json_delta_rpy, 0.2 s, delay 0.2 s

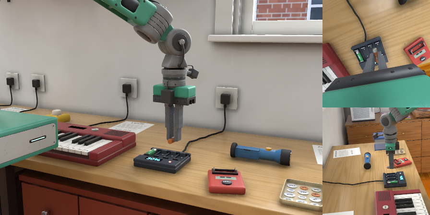R 410 408 85, 1 0 -100, 99 -12 1, 13. Camera 791 -468 355, -43 88 -19, 90 43 1

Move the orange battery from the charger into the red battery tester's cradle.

{"arm": {"position": {"x": 21.3, "y": -6.5, "z": 3.6}, "rotation": {"roll": 0.6, "pitch": -0.8, "yaw": -8.2}, "grip": 0.00}}
